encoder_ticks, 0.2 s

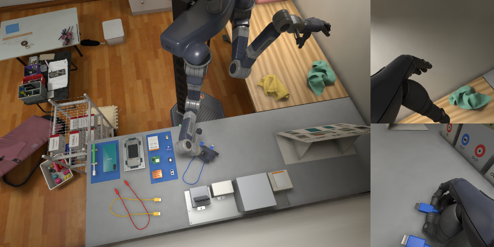R joints 70 11 -4 90 47 -105 -49, 319 -401 -4, -2 45 -89, 100 5 0, 4, tips 19 32 106, 20 60 108, 7 44 67, -9 40 60, -21 39 54. L joints -54 69 25 109 -90 -90 4, 472 198 426, 36 35 -87, -61 -61 -50, 96, tips 15 12 123, 21 -106 124, 4 -106 125, -13 -107 122, -28 -104 102. Torso joints 575. Base. Camera 412 -768 1157, -24 33 -91, 82 57 -1
2843,2176,2007,3069,2578,854,1487,4,19,32,106,20,60,108,7,44,67,-9,40,60,-21,39,54,1431,2838,2332,3289,1027,1028,2090,96,15,12,123,21,-106,124,4,-106,125,-13,-107,122,-28,-104,102,575,0,0,2048

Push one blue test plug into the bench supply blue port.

2842,2177,2007,3070,2579,853,1489,0,19,48,98,21,44,99,7,44,65,-10,40,58,-21,40,53,1431,2838,2333,3289,1027,1028,2090,96,15,12,123,21,-106,124,4,-106,125,-13,-107,122,-28,-104,102,575,0,0,2048
